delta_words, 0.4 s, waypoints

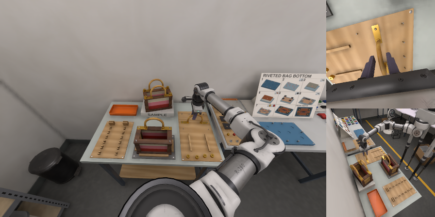R 210 586 526, 0 100 1, 3 -1 100, 30. Base. Camera 659, 0 70 72, 100 0 0

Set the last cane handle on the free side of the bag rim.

R down 1 tipaway 0 close 30 B500500500
